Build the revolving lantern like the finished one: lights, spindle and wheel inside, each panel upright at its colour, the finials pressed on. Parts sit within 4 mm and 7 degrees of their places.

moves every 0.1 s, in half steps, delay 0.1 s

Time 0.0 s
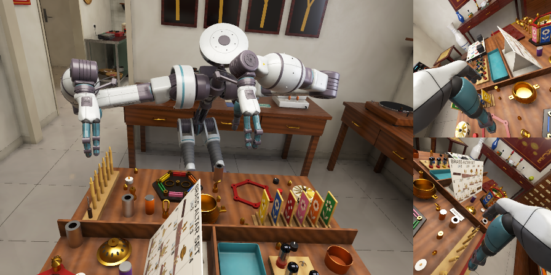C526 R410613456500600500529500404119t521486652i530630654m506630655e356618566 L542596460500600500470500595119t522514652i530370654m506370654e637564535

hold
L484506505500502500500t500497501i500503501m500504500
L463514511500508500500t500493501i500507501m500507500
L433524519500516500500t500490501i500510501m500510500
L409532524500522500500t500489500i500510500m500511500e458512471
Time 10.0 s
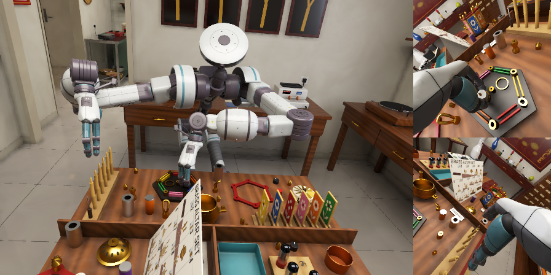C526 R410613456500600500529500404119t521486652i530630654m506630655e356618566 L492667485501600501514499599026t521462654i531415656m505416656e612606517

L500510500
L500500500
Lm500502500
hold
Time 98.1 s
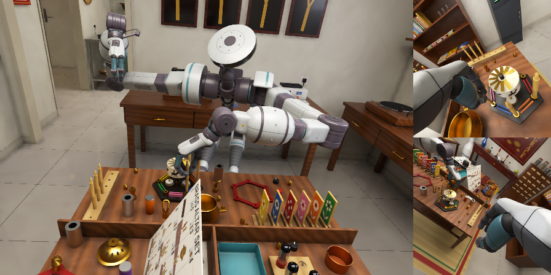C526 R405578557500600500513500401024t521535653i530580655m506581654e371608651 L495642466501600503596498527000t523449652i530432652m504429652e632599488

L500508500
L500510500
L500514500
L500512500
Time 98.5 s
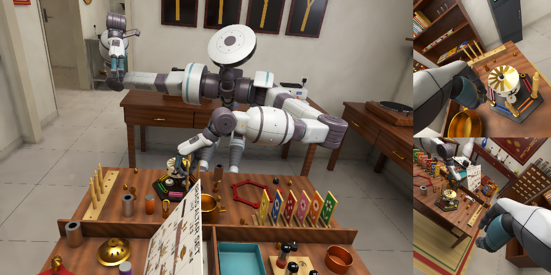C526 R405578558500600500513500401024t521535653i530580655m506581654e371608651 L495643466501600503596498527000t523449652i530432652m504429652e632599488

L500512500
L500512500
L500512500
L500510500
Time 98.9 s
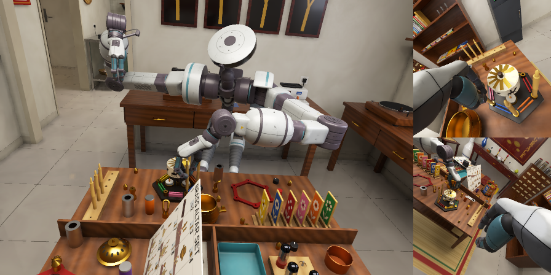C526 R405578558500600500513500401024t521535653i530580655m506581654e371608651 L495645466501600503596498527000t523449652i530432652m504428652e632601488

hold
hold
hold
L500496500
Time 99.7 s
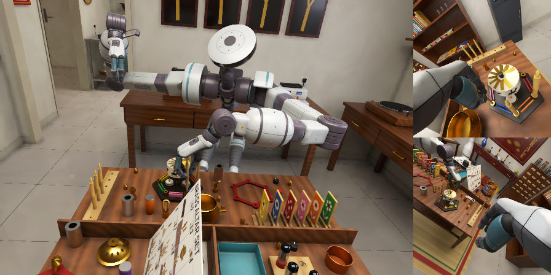C526 R405578558500600500513500401024t521535653i530580655m506581654e371608651 L495643465501600503596498527000t523449652i530432652m504428653e632600488

L501476482
L501476482
L501476484e494482498
hold
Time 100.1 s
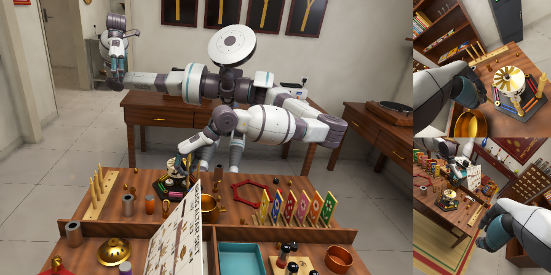C526 R405578557500600500513500401024t521535653i530580655m506581654e371608651 L496638462501600504596498527000t523449652i530432652m504428653e631597488

L500494496
hold
hold
hold
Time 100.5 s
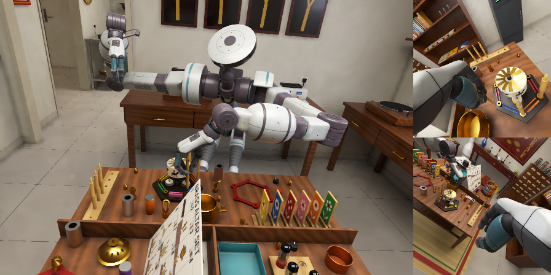C526 R405578557500600500513500401024t521535653i530580655m506581654e371608651 L496638461501600503596498527000t523449652i530432652m504428653e631597488

hold
L501508508498500500500
L501518514494500502500
L501526520494500504500
L501526520494500506500
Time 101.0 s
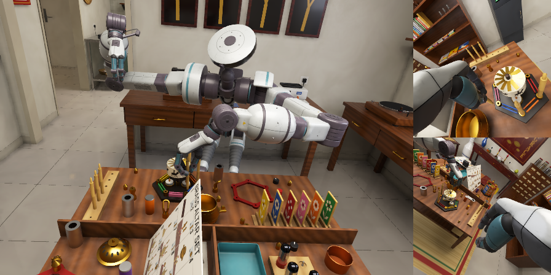C526 R405578557500600500513500401024t521535653i530580655m506581654e371608651 L496640463501600501596499527000t523449652i530432652m504428653e633598488

L503524518494500504500
L503522518494500504500
L501514512
hold
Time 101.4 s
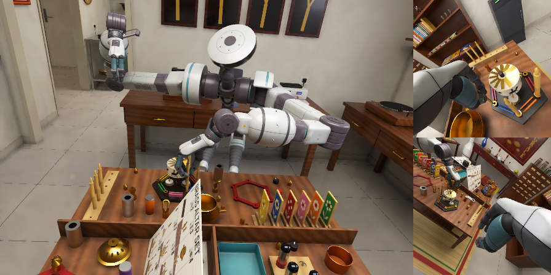C526 R405578557500600500513500401024t521535653i530580655m506581654e371608651 L496645467497600497596503527000t523449652i530432652m504428653e636601489

hold
L500500500
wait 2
L500500502
L500502502498500502500
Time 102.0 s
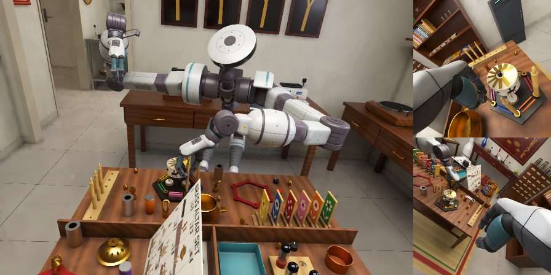C526 R405578557500600500513500401024t521535653i530580655m506581654e371608651 L496645467497600497596503527000t523449652i530432652m504428653e636601489

L500506502
L500508502
L500510500
L500512500
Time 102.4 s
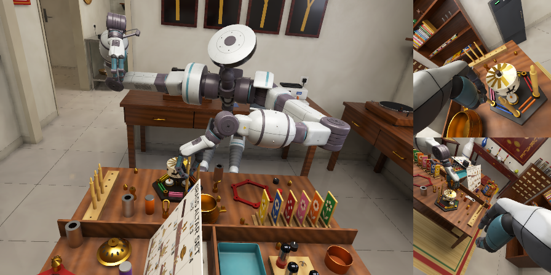C526 R405578558500600500513500401024t521535653i530580655m506581654e371608651 L496646467496600496596505527000t523449652i530432652m504428653e636603490

L500514500
L500512500e500500500
L500512500e500498500
L500510500
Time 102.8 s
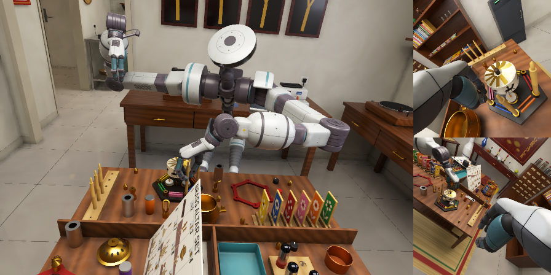C526 R405578557500600500513500401024t521535653i530580655m506581654e371608651 L496649467496600496596504527000t523449652i530432652m504428653e636603490

L500512500
L500512500
L500510500
hold
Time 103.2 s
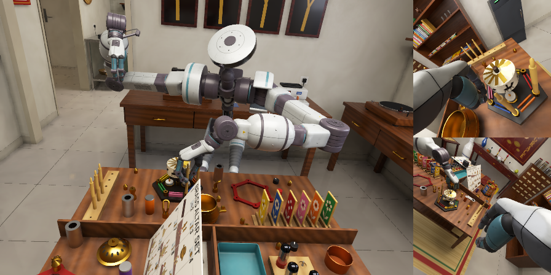C526 R405578557500600500513500401024t521535653i530580655m506581654e371608651 L496651467496600496596505527000t523449652i530432652m504428653e636604490

L500500500
hold
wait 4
L498500498t499495498m501504498
L496498498t500498500i500501500m500501500
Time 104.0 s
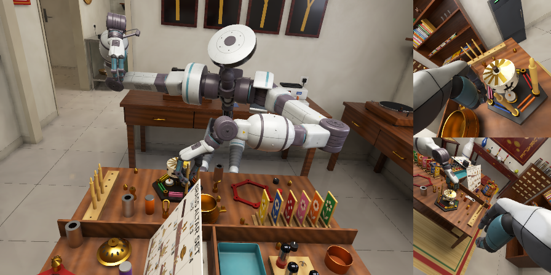C526 R405578558500600500513500401024t521535653i530580655m506581654e371608651 L496651467496600496596505527000t523449652i530432652m504428653e636604490

L496498498t500501500i500499500m500499500
L496498498
L496498500t500501500i500499500
Lt500501500i500498500m500500499
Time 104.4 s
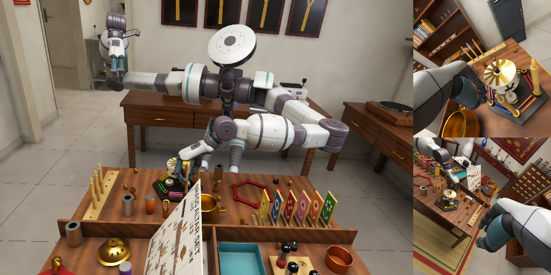C526 R405578557500600500513500401024t521535653i530580655m506581654e371608651 L495651467496600496596504527001t523450652i530431652m504426653e635604489

Lt500502500i500497500m500498500
L500500500t500509500i500491501m500493500
Lt499514500i500489502m501490501
Lt499511501m501494502
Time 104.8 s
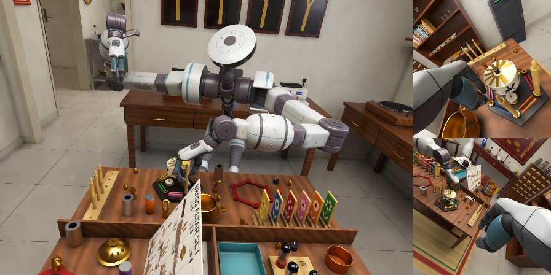C526 R405578558500600500513500401024t521535653i530580655m506581654e371608651 L495650467496600496596505527012t523456652i530425653m504422653e635604489

Li499497501m501499501
hold
Lm501502500
hold
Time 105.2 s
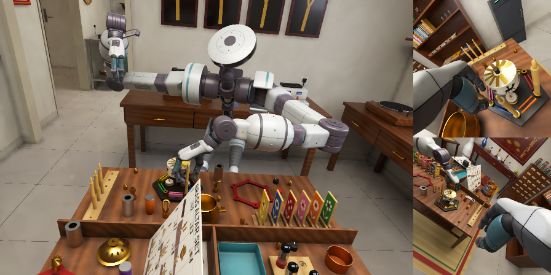C526 R405578557500600500513500401024t521535653i530580655m506581654e371608651 L495650467496600496596505527025t522465653i530420654m505419654e635604489

L500498500
L500474500
L500446500
L498412500
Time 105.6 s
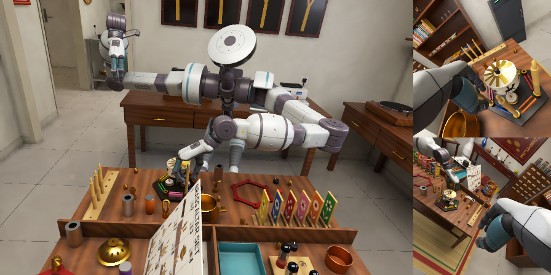C526 R405578557500600500513500401024t521535653i530580655m506581654e371608651 L495647467496600496596505527025t522465653i529420654m506419654e635602489

L498396500e492446497
L490400499e484444495
L476420498e473454492
L442448496e439468482
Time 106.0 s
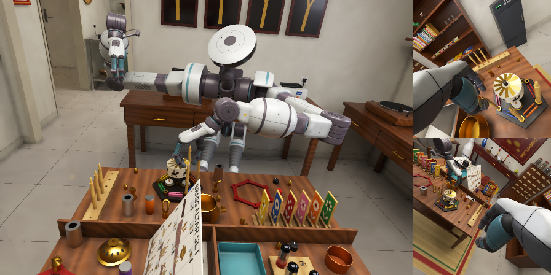C526 R405578558500600500513500401024t521535653i530580655m506581654e371608651 L493628467496600496596505527025t522465653i529420654m506419654e632592488

L405470494e404476474
L375486494500500498500e376480472
L363498495502498498500e366484477
L361500493e363484485
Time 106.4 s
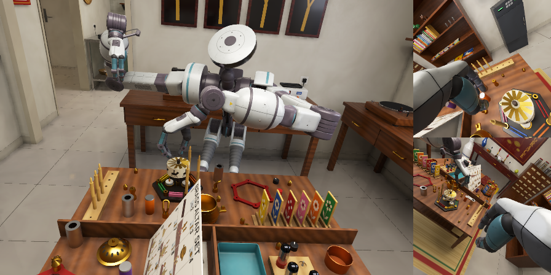C526 R405578557500600500513500401024t521535653i530580655m506581654e371608651 L474622465497600497596503527025t522465653i529420654m506419654e609587482

L363502493500498498500
L361500493
L359502493500498500500e360494509
L359502491500496500500e359494517
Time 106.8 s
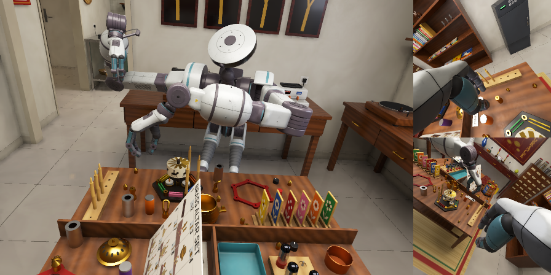C526 R405578558500600500513500401024t521535653i530580655m506581654e371608651 L446622464499600499596501528025t522465653i529420654m506419654e580586482

L361504491e362492527
L373512494e374498532
L391518495498500502500e394482535
L427538495e427492525
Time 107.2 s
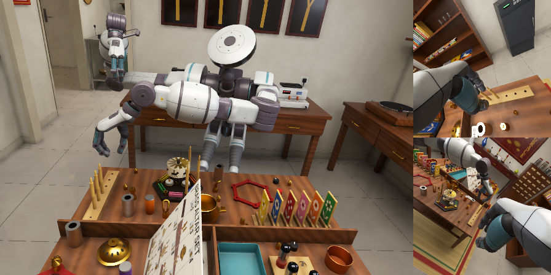C526 R405578557500600500513500401024t521535653i530580655m506581654e371608651 L419623462500600500596500529025t522465653i529420654m506419654e553584487

L460546495498498502500
L488536495
L500516496
hold
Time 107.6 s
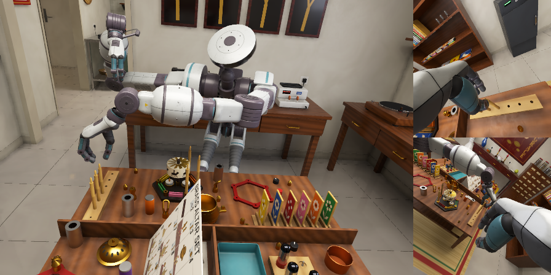C526 R405579557500600500513500401024t521535653i530580655m506581654e371608651 L411631461500600500595500530025t522465653i529420654m506419654e548585489

hold
hold
hold
hold
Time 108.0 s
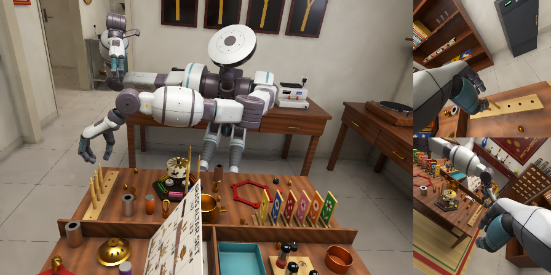C526 R405578558500600500513500401024t521535653i530580655m506581654e371608651 L411631461499600499595501530025t522465653i529420654m506419654e549585489

L500500500
L500502500
L498518500500500498500
L500540498
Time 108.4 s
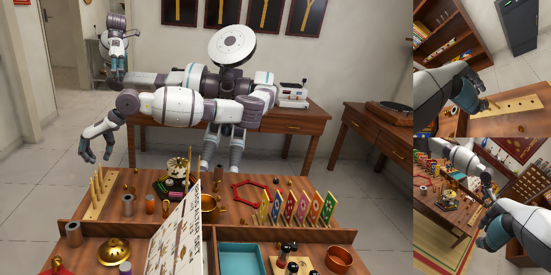C526 R405578558500600500513500401024t521535653i530580655m506581654e371608651 L411632461500600499595500530025t522465653i529420654m506419654e548586489

L500564498
L500576498e502538496
L500570500e502530498
L500552500
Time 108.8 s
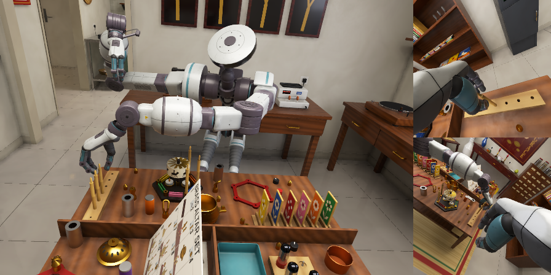C526 R405578557500600500513500401024t521535653i530580655m506581654e371608651 L411646461500600499595500530025t522465653i529420654m506419654e548593488

L502526500
hold
L500502500
hold
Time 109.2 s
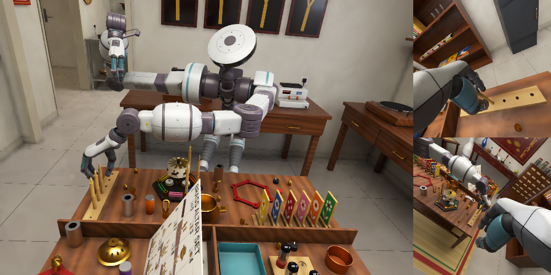C526 R405578557500600500513500401024t521535653i530580655m506581654e371608651 L411649461500600499595500530025t522465653i529420654m506419654e549595488

hold
hold
Lt499496500i501504500m499503500
Lt499495500m500505498
Lt500495500i501504499m500505498
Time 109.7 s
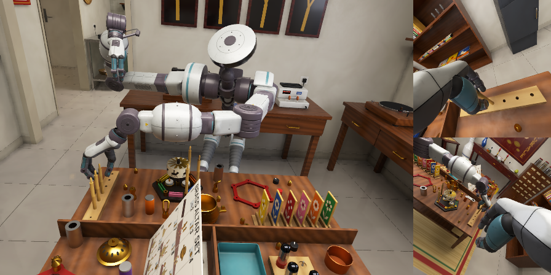C526 R405578558500600500513500401024t521535653i530580655m506581654e371608651 L411649461500600499595500530019t521462653i530423654m505422654e549595488

Lt501494500i500505499m500505498
Lt501494499i500505499m500504499
Lt501494499m500504499
Lt501493499i500504499m500504499
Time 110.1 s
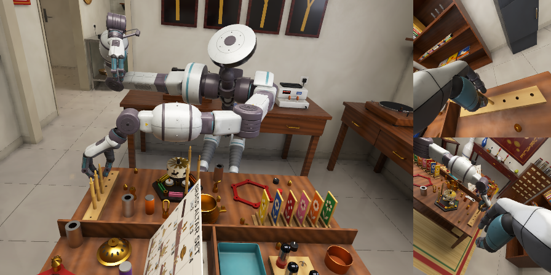C526 R405578557500600500513500401024t521535653i530580655m506581654e371608651 L411649461500600499595500530007t522455653i530428653m506428652e549595488

Li500504499m500504499
Lt500494499i500504499m500504499
Lt500492498i499505498m501504498
Lt500491497i499505498m501505498
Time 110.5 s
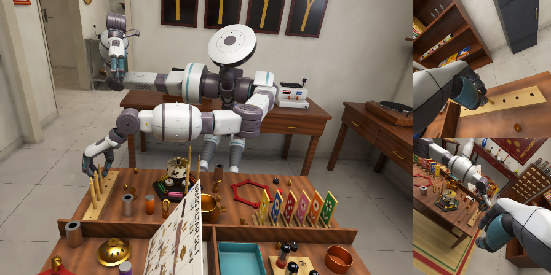C526 R405578558500600500513500401024t521535653i530580655m506581654e371608651 L411649461500600499595500530001t523452653i530431653m506430652e549595488

Lt500491497i499505498m501505497
L500496500m501504498
L500480500
L502458500
L506432504e506462500
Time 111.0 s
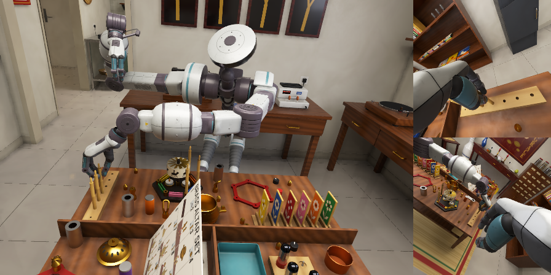C526 R405578557500600500513500401024t521535653i530580655m506581654e371608651 L411647461500600499595500530001t523451653i530431652m507429652e549593488

L517414511e518450497
L542406523e547444489
L569418539502502500500e577448481
L596438552
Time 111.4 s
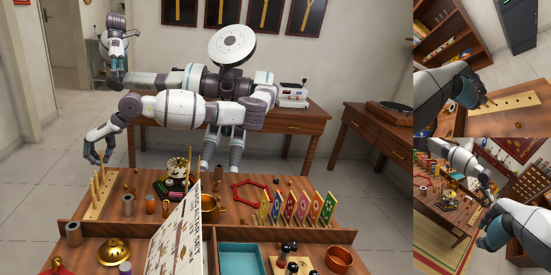C526 R405579558500600500513500401024t521535653i530580655m506581654e371608651 L417630464500600499595500530001t523451653i530431652m507429652e557582486

L612460563
L623480568502502500500
L625492570502504498500e625484486
L625500570e622486492
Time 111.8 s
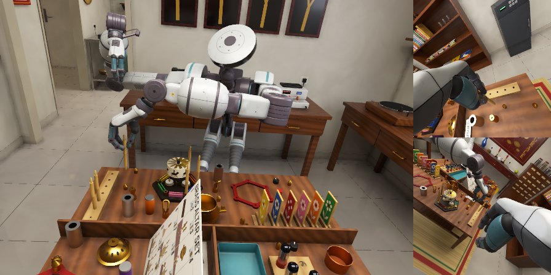C526 R405578557500600500513500401024t521535653i530580655m506581654e371608652 L439622477499600499596501529001t523451653i530431652m507429652e582578483

L623500570e616488498
L623510570504502498500e614502500
L619512566e613502506
L604538557504502498500e593516508
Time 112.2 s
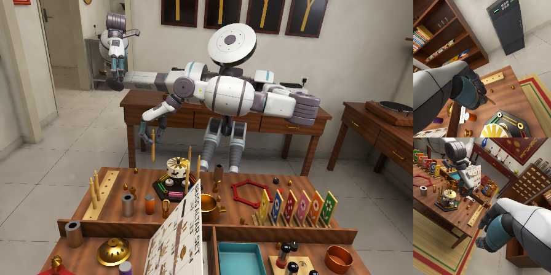C526 R405579558500600500513500401024t521535653i530580655m506581654e371609651 L463622492499600499596501527001t523451653i530431652m507429652e606577483

L579544545
L548558529
L521556513502502498500
L502534502
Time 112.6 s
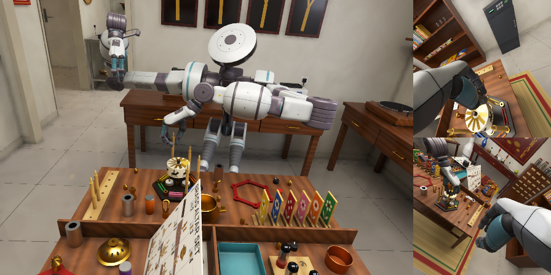C526 R405578558500600500513500401024t521535653i530580655m506581654e371608652 L477632500499600500596501527001t523451653i530431652m507429652e616582484

hold
L500500502
hold
hold
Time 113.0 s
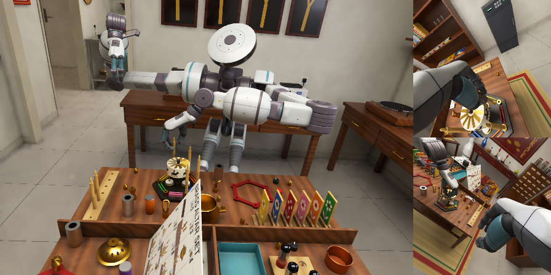C526 R405578558500600500513500401024t521535653i530580655m506581654e371608652 L477635500500600500597500526001t523451653i530431652m507429652e616583484

hold
L492510505
L485520513498500498500
L481526517
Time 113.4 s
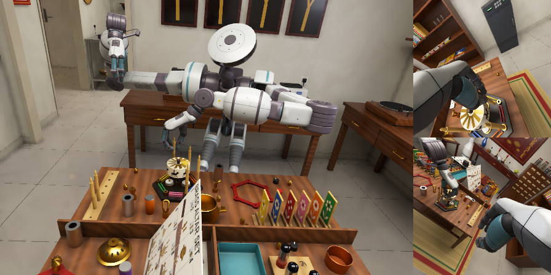C526 R405578557500600500513500401024t521535653i530580655m506581654e371608652 L477636501500600500597500526001t523451653i530431652m507429652e614584484

L483522515496500498500
L489514509
hold
hold
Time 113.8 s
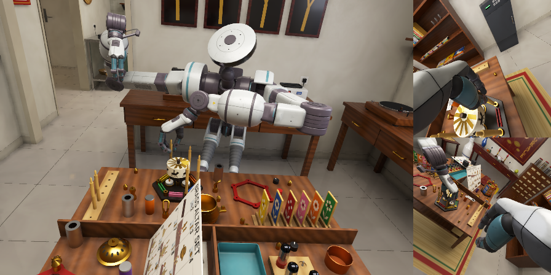C526 R405579557500600500513500401024t521535653i530580655m506581654e371608652 L473640503501600498597499526001t523451653i530431652m507429652e611585483

hold
hold
L500502502
L500504502502500502500
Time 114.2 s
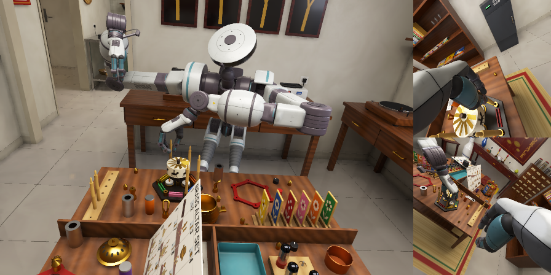C526 R405578557500600500513500401024t521535653i530580655m506581654e371608652 L474640503501600498597500526001t523451653i530431652m507429652e611585483

L502506502
L502508500
L500510500
L498512500
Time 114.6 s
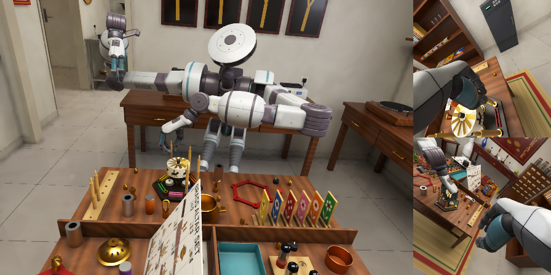C526 R405578557500600500513500401024t521535653i530580655m506581654e371608652 L474642503500600499597500526001t523451653i530431652m507429652e611587483

L500512500
L500500500
hold
hold
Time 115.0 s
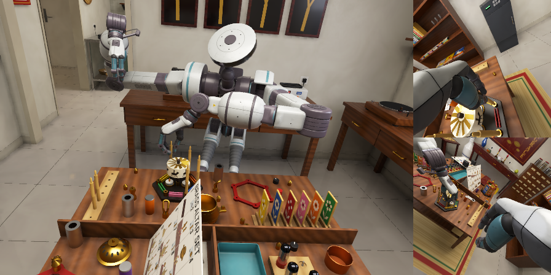C526 R405578558500600500513500401024t521535653i530580655m506581654e371608652 L474642503500600499597500526001t523451653i530432652m507429652e611587483

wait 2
Lm500503499
L500496500i500502499
L500490500
L504484498
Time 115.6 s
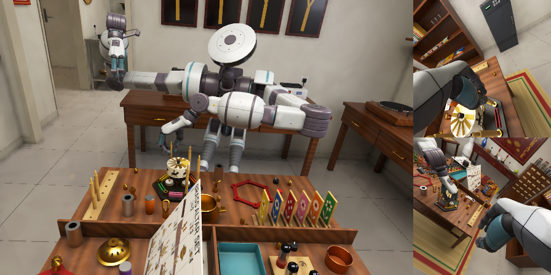C526 R405578557500600500513500401024t521535653i530580655m506581654e371608652 L474641503500600499597500526001t523451653i530431652m506429652e611586483

L512480493
L517478487
L519476485
L515480487
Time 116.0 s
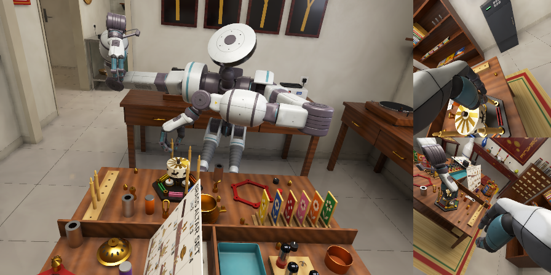C526 R405578558500600500513500401024t521535653i530580655m506581654e371608652 L476637502500600499597500526001t523451653i530431652m506429652e615585484

L510488493
hold
hold
hold
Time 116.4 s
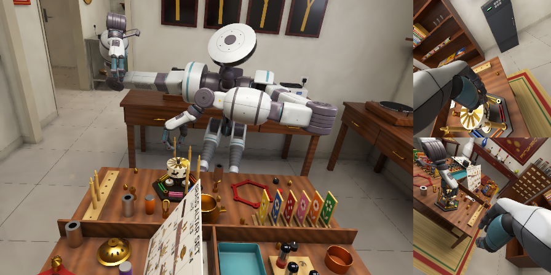C526 R405578558500600500513500401024t521535653i530580655m506581654e371608652 L478635500500600499597500526001t523451653i530431652m506429652e616584484

hold
L492510505
L485520511
L479526515498500502500e478508495
L481522515
